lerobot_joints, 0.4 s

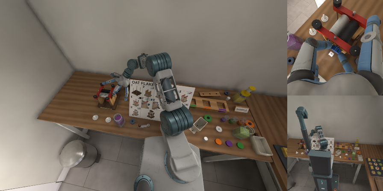R joints -22 -8 50 81 -58 39 82, 446 475 127, -43 52 -74, 87 0 -50, 31, tips 0 -25 156, 109 0 150, 0 25 156, -99 0 155. Torso joints 586. Base. Head 10 55. Camera 11 176 767, 56 10 -82, 17 -98 0
{"j1.pos": -22.4, "j2.pos": -8.2, "j3.pos": 49.9, "j4.pos": 81.0, "j5.pos": -58.3, "j6.pos": 39.0, "j7.pos": 81.8, "grip.pos": 19, "thumb_x.pos": 0.0, "thumb_y.pos": -25.0, "thumb_z.pos": 156.3, "index_x.pos": 108.8, "index_y.pos": 0.0, "index_z.pos": 150.4, "middle_x.pos": 0.0, "middle_y.pos": 25.3, "middle_z.pos": 156.4, "ring_x.pos": -98.9, "ring_y.pos": 0.0, "ring_z.pos": 155.4, "t1.pos": 586.0, "forward.pos": 0.0, "left.pos": 0.0, "turn_left.pos": 0.0, "pan.pos": 10.0, "tilt.pos": 55.0}

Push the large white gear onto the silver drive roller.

{"j1.pos": -21.2, "j2.pos": -6.6, "j3.pos": 48.4, "j4.pos": 78.7, "j5.pos": -62.7, "j6.pos": 42.5, "j7.pos": 85.1, "grip.pos": 30, "thumb_x.pos": 0.0, "thumb_y.pos": -33.0, "thumb_z.pos": 157.3, "index_x.pos": 120.6, "index_y.pos": 0.0, "index_z.pos": 140.5, "middle_x.pos": 0.0, "middle_y.pos": 33.3, "middle_z.pos": 157.4, "ring_x.pos": -122.2, "ring_y.pos": 0.0, "ring_z.pos": 139.8, "t1.pos": 586.0, "forward.pos": 0.0, "left.pos": 0.0, "turn_left.pos": 0.0, "pan.pos": 10.1, "tilt.pos": 55.0}
